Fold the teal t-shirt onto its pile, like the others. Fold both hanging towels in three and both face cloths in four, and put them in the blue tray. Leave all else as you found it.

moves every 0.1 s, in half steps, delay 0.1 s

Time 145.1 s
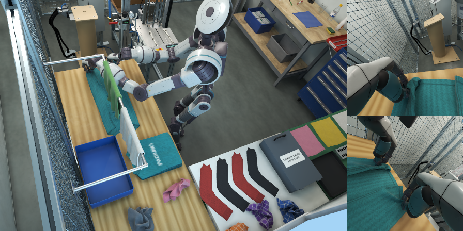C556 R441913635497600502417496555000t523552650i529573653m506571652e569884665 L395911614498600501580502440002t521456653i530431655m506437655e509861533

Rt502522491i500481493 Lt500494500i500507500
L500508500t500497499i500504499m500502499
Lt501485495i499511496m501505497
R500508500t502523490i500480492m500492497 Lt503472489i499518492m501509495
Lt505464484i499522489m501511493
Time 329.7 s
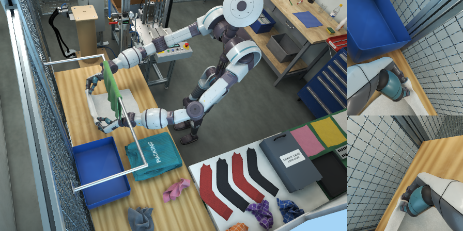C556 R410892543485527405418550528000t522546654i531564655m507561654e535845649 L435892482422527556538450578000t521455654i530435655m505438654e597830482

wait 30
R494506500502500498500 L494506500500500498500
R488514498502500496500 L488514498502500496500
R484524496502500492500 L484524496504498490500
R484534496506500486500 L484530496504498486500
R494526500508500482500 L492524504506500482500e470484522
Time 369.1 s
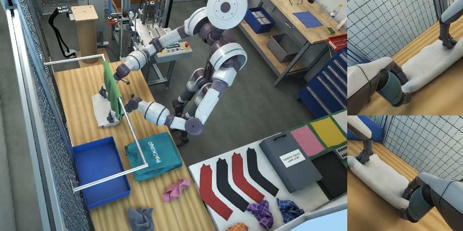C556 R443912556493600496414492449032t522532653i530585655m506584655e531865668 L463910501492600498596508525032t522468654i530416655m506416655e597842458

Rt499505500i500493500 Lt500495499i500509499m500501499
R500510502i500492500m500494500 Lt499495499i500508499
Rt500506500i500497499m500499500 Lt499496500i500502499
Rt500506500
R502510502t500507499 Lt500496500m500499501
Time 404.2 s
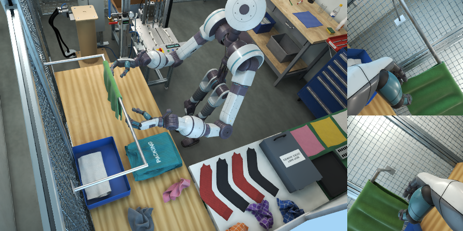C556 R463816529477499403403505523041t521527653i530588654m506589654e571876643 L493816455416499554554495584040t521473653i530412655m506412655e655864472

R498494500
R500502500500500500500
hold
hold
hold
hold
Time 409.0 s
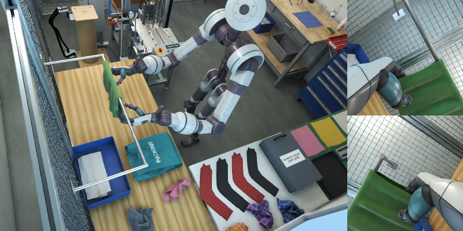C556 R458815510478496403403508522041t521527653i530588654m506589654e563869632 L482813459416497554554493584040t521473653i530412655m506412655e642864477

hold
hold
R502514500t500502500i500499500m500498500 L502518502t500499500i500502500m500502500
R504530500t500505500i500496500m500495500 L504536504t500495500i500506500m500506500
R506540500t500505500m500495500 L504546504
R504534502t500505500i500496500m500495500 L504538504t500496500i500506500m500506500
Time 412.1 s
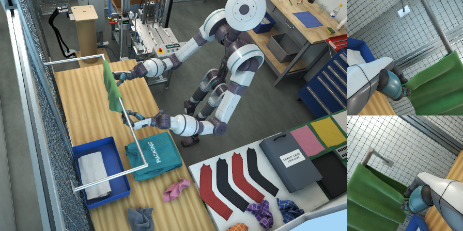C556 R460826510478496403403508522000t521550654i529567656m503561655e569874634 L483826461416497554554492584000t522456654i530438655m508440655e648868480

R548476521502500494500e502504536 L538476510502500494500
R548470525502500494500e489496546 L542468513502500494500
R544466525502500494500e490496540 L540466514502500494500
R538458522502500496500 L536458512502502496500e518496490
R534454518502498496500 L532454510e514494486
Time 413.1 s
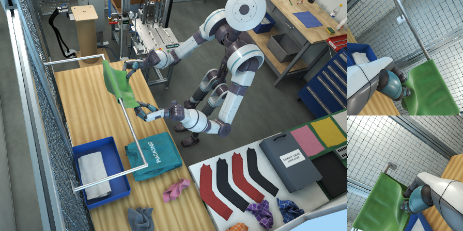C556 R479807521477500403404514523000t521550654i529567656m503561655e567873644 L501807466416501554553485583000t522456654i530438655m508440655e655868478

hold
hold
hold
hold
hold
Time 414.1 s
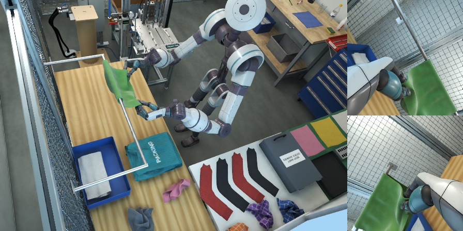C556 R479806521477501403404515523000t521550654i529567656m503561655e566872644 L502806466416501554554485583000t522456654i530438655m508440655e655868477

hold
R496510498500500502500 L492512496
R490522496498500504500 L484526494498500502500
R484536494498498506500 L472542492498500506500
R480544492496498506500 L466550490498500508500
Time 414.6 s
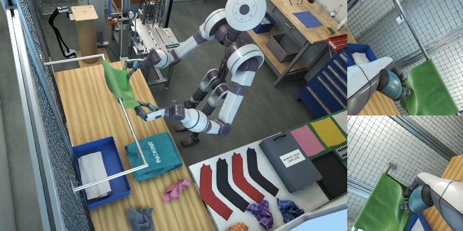C556 R479808521477500403404514523000t521550654i529567656m503561655e567873644 L500808466416501554554486583000t522456654i530438655m508440655e655868477

R480550492496500506500e520512504 L464556488498500506500
R480550492496500508500 L466556486498500506500
R484538492 L472544490498500506500
R490530494498500504500 L480534492498498504500
R496514498 L490516496
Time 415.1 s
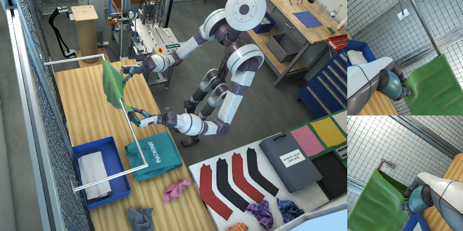C556 R474819519478497402403509522000t521550654i529567656m503561655e571876645 L491822463417497555555491583000t522456654i530438655m508440655e654869479

hold
hold
R500500500
hold
Lt503463484i498523489
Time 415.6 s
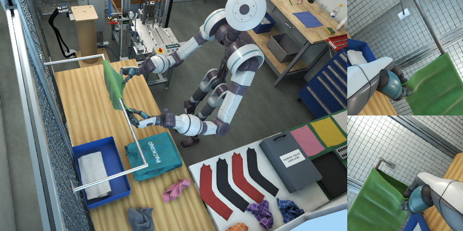C556 R473821519478496403403507522000t521550654i529567656m503561655e573876645 L490824462416496554554492584000t522456654i530438655m508440655e653869479

Lt502474489i499514494m498503496
L500500500t500494496i500495499m498489499
Lt499509499i499484501m498481500
Lt499512500i499481500m500481501
Lt499515501i499483499m500486501
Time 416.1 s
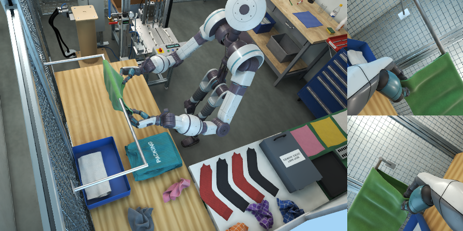C556 R473821518478496403403508522000t521550654i529567656m503561655e573877645 L490824462416496554554492584004t522454652i530431655m506430654e653869480

Lt500507500i500493499m500495500
Lt500501500i500499500
hold
hold
hold
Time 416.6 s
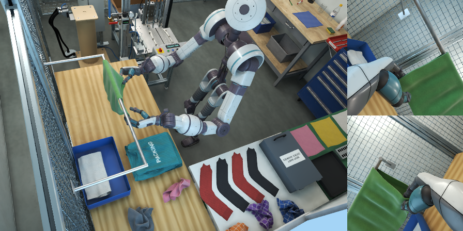C556 R473821518478496403403508522000t521550654i529567656m503561655e573876645 L490824462416496554554492584029t521467653i529417655m506417654e653869480

L502500494
L504500490
L504500488
L504500488
L504500488
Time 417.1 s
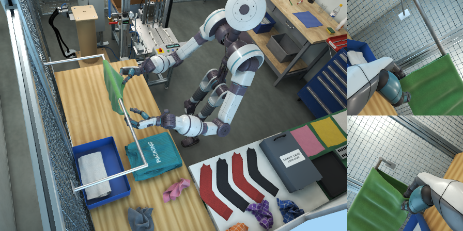C556 R473821518478496403403508522000t521550654i529567656m503561655e573876645 L491824460416496554554492584029t521466653i529417655m506417654e654868478

L504500488
hold
L502500498
hold
hold
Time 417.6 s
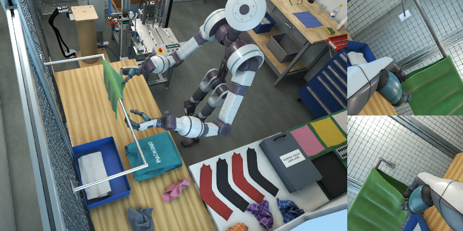C556 R473821518478496403403508522000t521550654i529567656m503561655e573876645 L491824458416496554554492584029t521466653i529417655m506417654e655867476

hold
hold
hold
hold
hold
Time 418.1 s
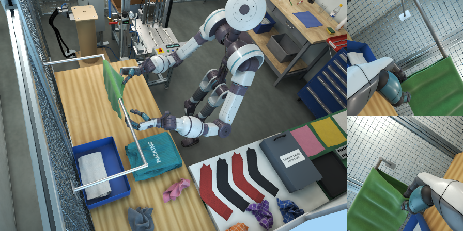C556 R473821518478496403403508522000t521550654i529567656m503561655e573876645 L491824458416496554554492584029t521466653i529417655m506417654e655867476

hold
hold
hold
hold
hold
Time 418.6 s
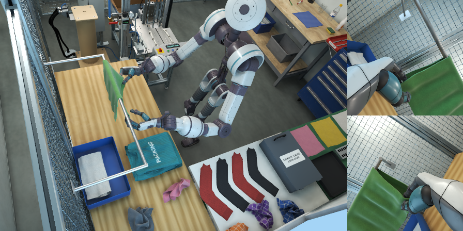C556 R473821518478496403403508522000t521550654i529567656m503561655e573876645 L491824458416496554554492584029t521466653i529417655m506417654e655867476

hold
hold
hold
hold
hold
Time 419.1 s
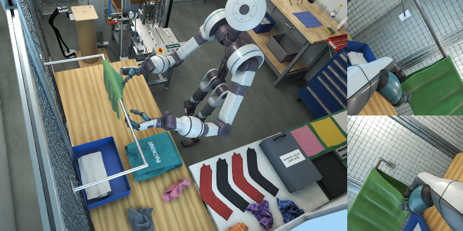C556 R473821518478496403403508522000t521550654i529567656m503561655e573876645 L491824458416496554554492584029t521466653i529417655m506417654e655867476

hold
hold
L494502504t500498500i500503500m500502500
L488504510t500495500i500506500m500505500
L484504514t500495500i500506500
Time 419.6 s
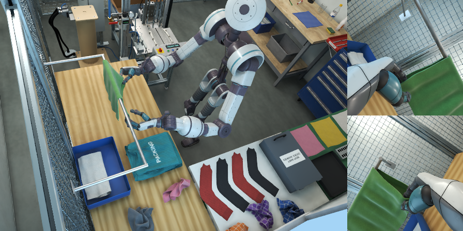C556 R473821518478496403403508522000t521550654i529567656m503561655e573876645 L491824459416496554554492584028t521466653i529418655m506418654e655867477

L484504514t500495500i500507500m500505500
L490502510t500496500i500507500m500505500
Lt500496500i500507500m500505500
Lt500496500i500507499m500505500
Lt500496500i500507499m500505500
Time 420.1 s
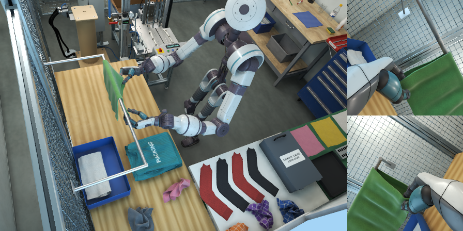C556 R473821518478496403403508522000t521550654i529567656m503561655e573877645 L488824461416496554554492584011t522459653i529428655m506426655e652868479

Lt500495500i500506500m500505500
Lt500495500i500505500m500505500
Lt500494500i500506499m500505500
Lt500493500m500505500
Lt500497499i500504499m500506500
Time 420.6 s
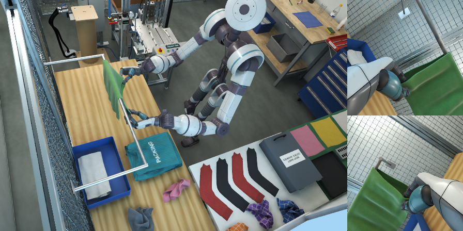C556 R473821518478496403403508522000t521550654i529567656m503561655e573876645 L488825461416496554554492584002t522455654i530434656m506433655e652868479

Lt500490497i500509497m500503499
Lt502476492i499518493m501507496
Lt504464486i498524490m501510494
Lt504461483i498527488m501511494
hold
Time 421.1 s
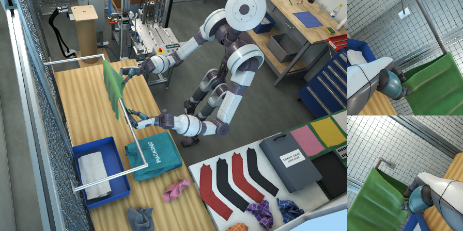C556 R473821518478496403403508522000t521550654i529567656m503561655e573876645 L488825461416496554554492584000t521454654i531434656m506437655e652868479

hold
hold
hold
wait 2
R504492502502500498500 L512490504
R508482504502500496500 L524476508502500498500
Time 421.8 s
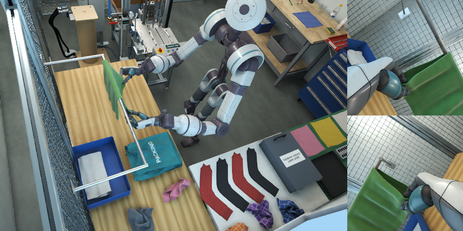C556 R473821518478496403403508522000t521550654i529567656m503561655e573876645 L488825461416496554554492584000t520453654i531436655m506437654e652869479

R514466508502500494500 L536456514502500494500
R518456512504500492500e480488506 L542444519502500492500e514498494
R520446514504500492500e474484506 L542436519502500492500e512494488
R522444512504502492500e474482502 L540434514502502494500
R522440510504500494500e472482498 L536432512502502494500
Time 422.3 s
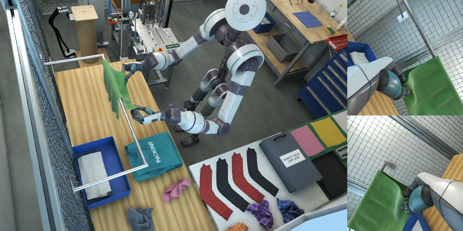C556 R477812521478499403403513522000t521550654i529567656m503561655e569874645 L497813465416499554553488584000t520453654i531436655m506437654e655869479

R524436510502500494500e470480494 L534430512502502494500
R524436512502500494500 L530430512502502494500
R526428512502500494500 L528424510502500494500
R526424512504500494500 L526422508502500494500
R526426510e458466483 L524428508502502494500
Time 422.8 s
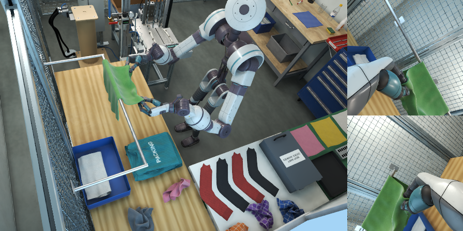C556 R483795524477502403404518523000t521550654i529567656m503561655e561869643 L506794468416503554553483583000t520453654i531436655m506437654e653865474

R524426510502498496500e456462485 L522428506502502496500
R524426512502498494500e458462479 L522428506502500496500
R526424512502500496500e460458474 L524426508502500494500
R526426510504500496500 L526426508
R526424510504500496500 L526424508500502494500
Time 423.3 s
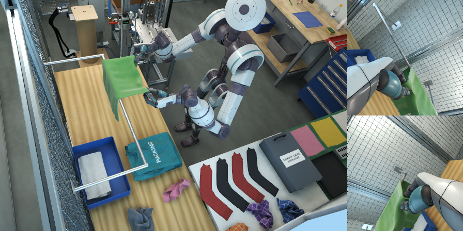C556 R489776527477505403405522523000t521550654i529567656m503561655e551860637 L513776470416505554552479583000t520453654i531436655m506437654e647856466

R524426510504500494500 L524426508502500494500
R524426508502500494500e450440479 L524424508502500494500
R524426510502498494500e442428495 L524426508
R524424512e440422501 L524422510500502496500
R526424512504500496500e450424487 L524422512502502494500
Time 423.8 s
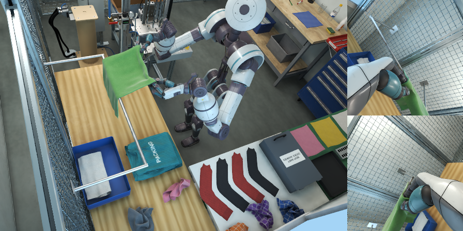C556 R496756530477508403406526524000t521550654i529567656m503561655e539845631 L519756472416508554551475582000t520453654i531436655m506437654e639844458

R524424510504500494500e460428472 L524424510502500494500
R526422510e464428472 L526424508502500496500
R524428510e456418499 L524428508
R524428512502500498500e456414507 L524426510500500498500
R522424516e466418494 L522422514
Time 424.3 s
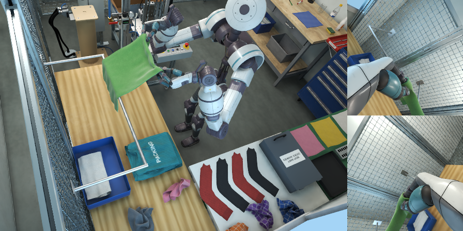C556 R503736532478511403407528524000t521550654i529567656m503561655e527826627 L526737475417510555550472582000t520453654i531436655m506437654e631828451

R522424516e476430482 L522424516
R524426514e480434478 L524426514
R524426512e480430482 L524426512
R524426514e476416508 L522426514
R522430516e476412522 L520428516
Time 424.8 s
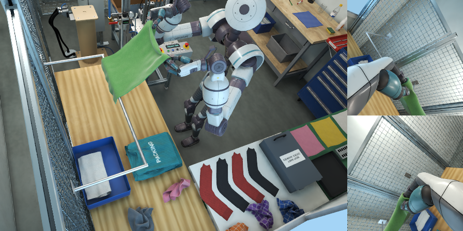C556 R509716536478511403407529524000t521550654i529567656m503561655e521805623 L532716479417511554550472582000t520453654i531436655m506437654e623811447

R516440518e480422530 L518438516
R512458512e486440532 L512458512
R506480506e490466524 L506480506
R502490500
hold
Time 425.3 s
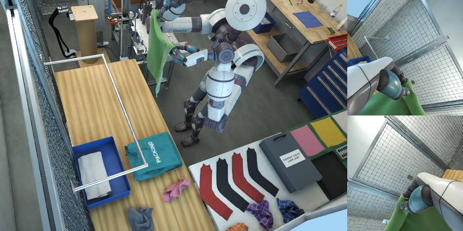C556 R513703540478511403407529524000t521550654i529567656m503561655e516788630 L536703482417511555550472582000t520453654i531436655m506437654e618799446

hold
hold
hold
R502500504
R500500504 L500498502
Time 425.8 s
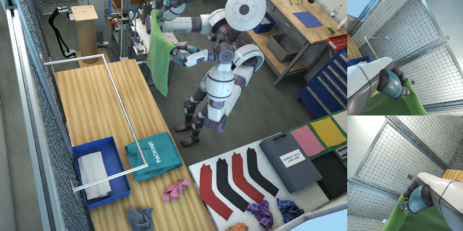C556 R513703539478511403407529524000t521550654i529567656m503561655e516788630 L536703482417511555550472582000t520453654i531436655m506437654e618799446

hold
hold
hold
hold
hold
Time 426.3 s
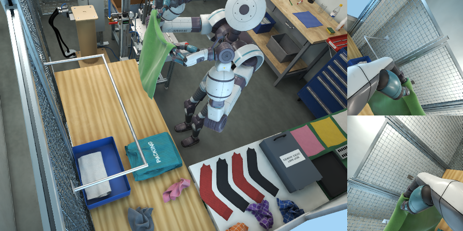C556 R512703540478511403407529524000t521550654i529567656m503561655e516788630 L536703482417511555550472582000t520453654i531436655m506437654e618799446

hold
hold
R500500500
hold
hold
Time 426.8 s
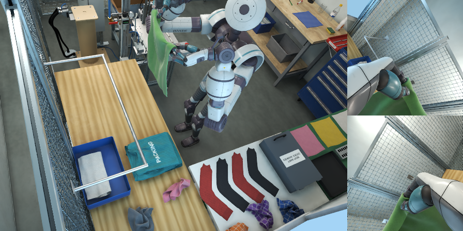C556 R513703540478511403407529524000t521550654i529567656m503561655e516788630 L536703482417511555550472582000t520453654i531436655m506437654e618799446

hold
hold
hold
hold
hold
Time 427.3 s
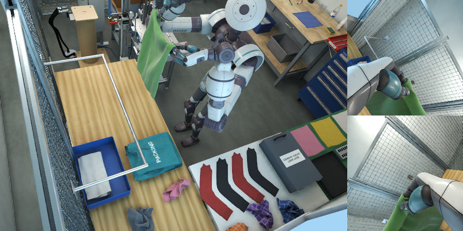C556 R513703540478511403407529524000t521550654i529567656m503561655e516788630 L536703482417511555550472582000t520453654i531436655m506437654e618799446

hold
hold
hold
hold
hold
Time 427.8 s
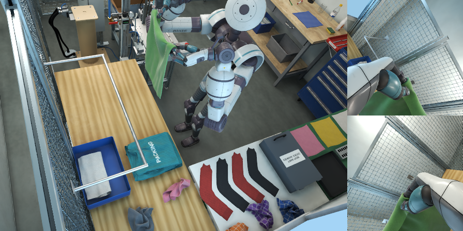C556 R513703540478511403407529524000t521550654i529567656m503561655e516788630 L536703482417511555550472582000t520453654i531436655m506437654e618799446

hold
hold
hold
hold
hold
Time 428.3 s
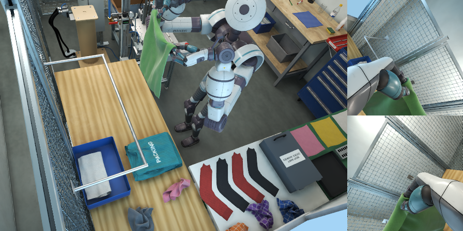C556 R513703540478511403407529524000t521550654i529567656m503561655e516788630 L536703482417511555550472582000t520453654i531436655m506437654e618799446

hold
hold
hold
hold
hold
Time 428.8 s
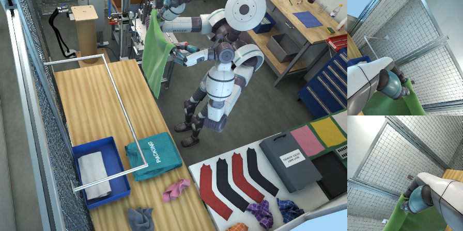C556 R513703540478511403407529524000t521550654i529567656m503561655e516788630 L536703482417511555550472582000t520453654i531436655m506437654e618799446

hold
hold
hold
hold
hold
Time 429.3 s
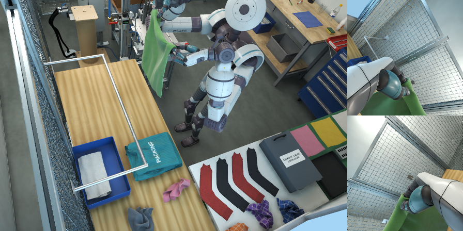C556 R513703540478511403407529524000t521550654i529567656m503561655e516788630 L536703482417511555550472582000t520453654i531436655m506437654e618799446

hold
hold
hold
hold
hold
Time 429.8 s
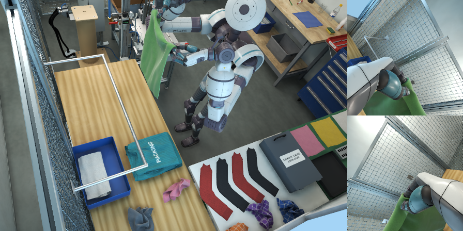C556 R513703540478511403407529524000t521550654i529567656m503561655e516788630 L536703482417511555550472582000t520453654i531436655m506437654e618799446

hold
hold
R498512512e498500532 L498512512502500498500
R494524524500500498500e495502560 L494526524502500496500
R488542540502500494500e497520564 L490542538502500494500
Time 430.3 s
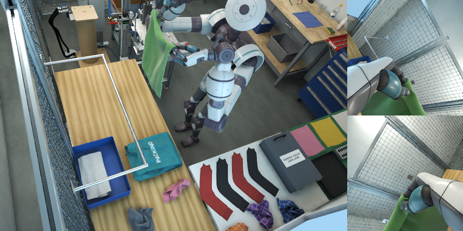C556 R513704540478511403407529524000t521550654i529567656m503561655e515788633 L536704482417511555550471582000t520453654i531436655m506437654e618799446

R485554550502500492500e503540556 L487552548502500494500
R485562548504500492500e507554552 L485562548502500494500
R487562544504498494500e509542572 L487564544502500492500
R490564540504498494500e511534592 L490566540502500492500
R489566542502500494500e515540584 L490566540502502492500
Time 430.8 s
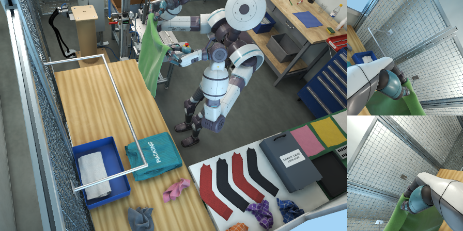C556 R509718552479514403409533525000t521550654i529567656m503561655e516797649 L533718494417514554548467581000t520453654i531436655m506437654e617807449

R489568542502500494500e519550566 L490568540502502494500
R488570538504500492500 L490568538504500494500
R488570534 L490570536504500494500e510538512
R490568532502498494500 L488570534502500494500
R490572532502500494500 L490572532502502494500
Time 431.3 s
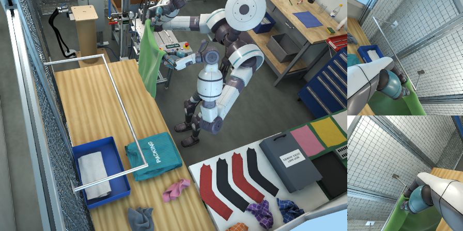C556 R506736562480517404411537526000t521550654i529567656m503561655e522810668 L530736504418517555546462580000t520453654i531436655m506437654e618818453

R490570532502500494500 L492572532502502494500t506463484
R490572530504500496500 L492572528500500494500
R490574528502500496500e543550559 L492574528500500494500
R492574526502500496500 L492576528502500494500
R492574526502500494500 L492574526502500496500
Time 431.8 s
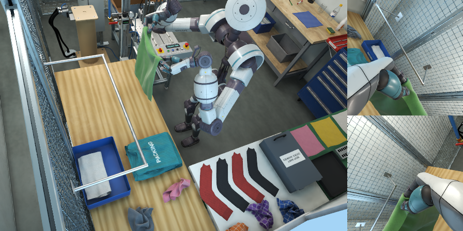C556 R504755570481520404413541526000t521550654i529567656m503561655e532825682 L527756512420521556544459580000t520453654i531436655m506437654e622831457

R492574526 L492574526502500496500
R492576524502500496500e554558537 L492576524502500496500e532544516
R492576522502500496500e556558529 L492576524502500496500
R492572520502500496500 L494574520502500496500
R494560516 L496560516
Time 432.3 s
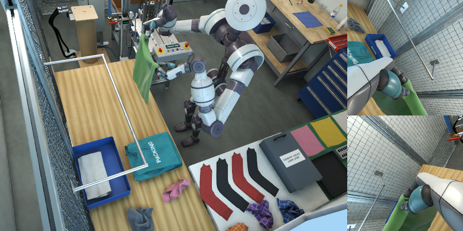C556 R502775577482522404414544527000t521550654i529567656m503561655e546839693 L525776519420522556543456579000t520453654i531436655m506437654e630843462

R496544512500502498500 L496542514500500498500
R498522508500502498500 L498522508
hold
L500502498
R500502498
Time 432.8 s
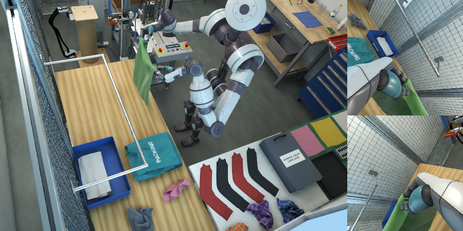C556 R501785580482523404415545527000t521550654i529567656m503561655e553845699 L524785522421523556542455579000t520453654i531436655m506437654e634849465

hold
hold
hold
hold
hold
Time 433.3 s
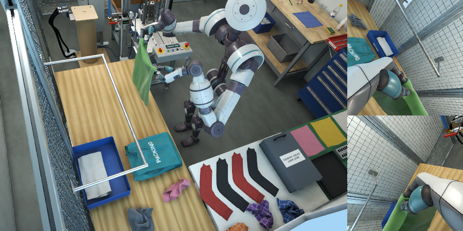C556 R501785579481523405415545527000t521550654i529567656m503561655e553845698 L524785521421523556542455579000t520453654i531436655m506437654e634849465

R500500498 L498500496
hold
R498500498
hold
hold
